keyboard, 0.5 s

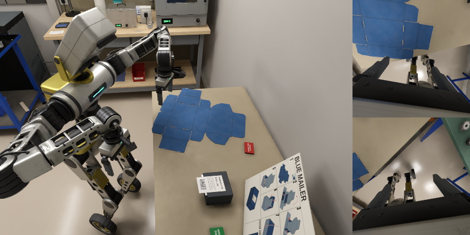R -209 677 500, 0 100 0, -37 0 -93, 110. L -53 675 889, 0 100 0, -37 0 -93, 110. Base. Camera 945, 0 68 73, 100 0 0

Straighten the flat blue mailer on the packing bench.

L> a1 w1 B 0 0 12.4
